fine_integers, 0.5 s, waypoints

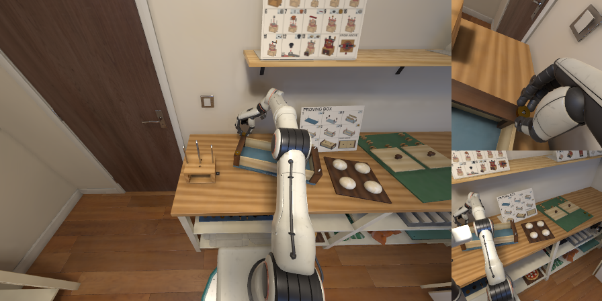R 816 35 1009, -1 1 -100, 45 89 0, 19, tips 21 47 177, 34 86 178, 8 88 178, -14 57 88, -30 56 79. Base. Head 0 44. Camera 25 156 1615, 72 0 -70, 0 -100 0
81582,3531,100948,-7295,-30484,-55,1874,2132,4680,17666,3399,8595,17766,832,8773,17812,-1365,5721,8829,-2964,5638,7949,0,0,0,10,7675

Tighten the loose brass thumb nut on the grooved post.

81637,3717,100962,-14250,-27949,13,430,2303,6453,17147,3284,7989,17590,854,7946,17533,-1412,5823,8170,-2996,5836,7333,-1,8,2,15,7674
